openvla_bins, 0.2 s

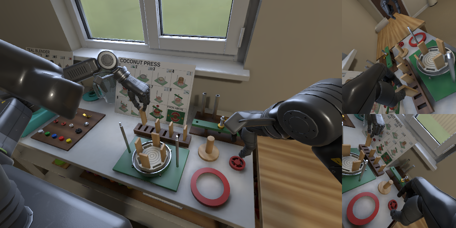R 177 82 408, 3 77 64, -10 -63 77, 21, tips 15 22 124, 15 72 125, 6 43 74, -10 40 66, -21 39 60. L -123 -24 662, 8 77 63, -95 -13 29, 0, tips 15 -34 124, 16 -55 125, 6 -44 67, -10 -41 60, -21 -40 54. Base. Camera 1288, -4 -77 -64

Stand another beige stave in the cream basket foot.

128 128 128 128 128 128 57 128 128 128 128 128 128 128 128 128 128 128 128 128 128 128 127 93 99 128 128 128 0 128 128 128 128 128 128 128 128 128 128 128 128 128 128 128 128 128 128
